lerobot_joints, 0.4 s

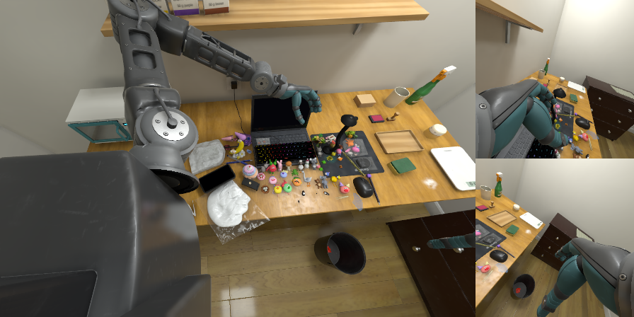R joints 97 13 -84 83 -119 85 -111, 610 38 390, 0 0 -100, 100 0 0, 96, tips 15 -12 123, 21 106 124, 4 106 125, -13 107 122. L joints 59 114 -83 123 98 -4 52, 452 461 292, 46 -63 -63, -83 -56 -4, 67, tips 15 -6 124, 21 -88 125, 4 -88 125, -12 -89 122. Torso joints 366. Base. Camera 165 63 760, 3 46 -89, 100 -7 0
{"right_j1.pos": 96.9, "right_j2.pos": 13.5, "right_j3.pos": -84.0, "right_j4.pos": 83.1, "right_j5.pos": -118.8, "right_j6.pos": 85.2, "right_j7.pos": -110.7, "right_grip.pos": 100, "right_thumb_x.pos": 14.9, "right_thumb_y.pos": -12.0, "right_thumb_z.pos": 123.1, "right_index_x.pos": 21.1, "right_index_y.pos": 105.6, "right_index_z.pos": 124.2, "right_middle_x.pos": 3.9, "right_middle_y.pos": 106.3, "right_middle_z.pos": 125.3, "right_ring_x.pos": -12.6, "right_ring_y.pos": 106.7, "right_ring_z.pos": 121.6, "left_j1.pos": 59.4, "left_j2.pos": 114.2, "left_j3.pos": -83.2, "left_j4.pos": 123.0, "left_j5.pos": 98.2, "left_j6.pos": -4.3, "left_j7.pos": 52.0, "left_grip.pos": 70, "left_thumb_x.pos": 15.0, "left_thumb_y.pos": -5.6, "left_thumb_z.pos": 124.2, "left_index_x.pos": 21.0, "left_index_y.pos": -87.8, "left_index_z.pos": 125.5, "left_middle_x.pos": 4.1, "left_middle_y.pos": -88.3, "left_middle_z.pos": 125.4, "left_ring_x.pos": -12.5, "left_ring_y.pos": -88.6, "left_ring_z.pos": 121.6, "t1.pos": 365.5, "forward.pos": 0.0, "left.pos": 0.0, "turn_left.pos": 0.0}

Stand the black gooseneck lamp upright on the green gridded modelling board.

{"right_j1.pos": 96.9, "right_j2.pos": 13.5, "right_j3.pos": -84.0, "right_j4.pos": 83.2, "right_j5.pos": -118.8, "right_j6.pos": 85.2, "right_j7.pos": -110.7, "right_grip.pos": 100, "right_thumb_x.pos": 14.9, "right_thumb_y.pos": -12.0, "right_thumb_z.pos": 123.1, "right_index_x.pos": 21.1, "right_index_y.pos": 105.6, "right_index_z.pos": 124.3, "right_middle_x.pos": 3.9, "right_middle_y.pos": 106.3, "right_middle_z.pos": 125.3, "right_ring_x.pos": -12.6, "right_ring_y.pos": 106.7, "right_ring_z.pos": 121.6, "left_j1.pos": 43.5, "left_j2.pos": 110.5, "left_j3.pos": -77.0, "left_j4.pos": 120.4, "left_j5.pos": 111.4, "left_j6.pos": 12.7, "left_j7.pos": 46.2, "left_grip.pos": 70, "left_thumb_x.pos": 15.1, "left_thumb_y.pos": -5.3, "left_thumb_z.pos": 124.0, "left_index_x.pos": 21.0, "left_index_y.pos": -88.4, "left_index_z.pos": 124.9, "left_middle_x.pos": 4.1, "left_middle_y.pos": -88.3, "left_middle_z.pos": 125.4, "left_ring_x.pos": -12.5, "left_ring_y.pos": -88.5, "left_ring_z.pos": 121.6, "t1.pos": 365.5, "forward.pos": 0.0, "left.pos": 0.0, "turn_left.pos": 0.0}
